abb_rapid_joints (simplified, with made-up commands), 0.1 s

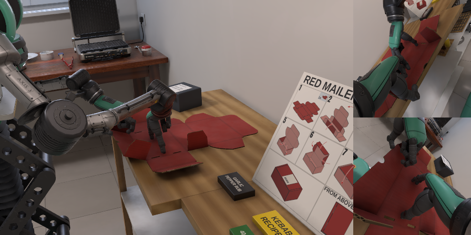R joints 34 30 -46 88 72 -65 -60, 453 -59 15, 8 2 -100, 2 100 2, 96, tips 15 -10 123, 24 103 125, 5 104 125, -10 40 66, -22 39 59. L joints -4 24 -38 124 3 -60 15, 348 18 29, 9 -6 -99, -85 52 -11, 31, tips 16 -15 108, 16 -78 107, 6 -44 74, -10 -40 66, -22 -39 60. Torso joints 305. Base. Camera 199 -1184 543, 25 90 -36, 95 -30 -8
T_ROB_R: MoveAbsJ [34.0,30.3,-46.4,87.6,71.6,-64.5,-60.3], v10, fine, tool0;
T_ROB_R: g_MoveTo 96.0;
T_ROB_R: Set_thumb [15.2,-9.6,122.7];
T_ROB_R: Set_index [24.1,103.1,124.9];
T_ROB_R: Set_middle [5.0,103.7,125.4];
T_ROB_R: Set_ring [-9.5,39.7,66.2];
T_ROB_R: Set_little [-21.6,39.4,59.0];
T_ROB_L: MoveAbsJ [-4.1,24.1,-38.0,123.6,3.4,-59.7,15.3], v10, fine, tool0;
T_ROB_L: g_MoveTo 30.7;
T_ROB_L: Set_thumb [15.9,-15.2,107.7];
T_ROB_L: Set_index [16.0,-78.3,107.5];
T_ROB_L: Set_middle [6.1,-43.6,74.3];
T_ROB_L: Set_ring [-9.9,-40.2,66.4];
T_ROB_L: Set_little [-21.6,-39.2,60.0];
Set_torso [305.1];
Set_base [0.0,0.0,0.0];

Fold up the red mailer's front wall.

T_ROB_R: MoveAbsJ [34.0,29.9,-47.0,86.2,71.4,-64.9,-60.9], v80, fine, tool0;
T_ROB_R: g_MoveTo 82.7;
T_ROB_R: Set_thumb [17.9,-5.6,123.8];
T_ROB_R: Set_index [24.1,103.2,124.8];
T_ROB_R: Set_middle [9.0,98.7,126.4];
T_ROB_R: Set_ring [-9.5,39.7,66.3];
T_ROB_R: Set_little [-21.3,39.5,58.2];
T_ROB_L: MoveAbsJ [-1.4,23.4,-37.4,123.6,5.5,-61.8,14.4], v150, fine, tool0;
T_ROB_L: g_MoveTo 26.3;
T_ROB_L: Set_thumb [13.1,-18.9,104.8];
T_ROB_L: Set_index [16.0,-78.4,107.5];
T_ROB_L: Set_middle [6.1,-43.6,74.6];
T_ROB_L: Set_ring [-9.8,-40.2,66.8];
T_ROB_L: Set_little [-21.4,-39.2,60.0];
Set_base [0.0,-0.1,0.0];
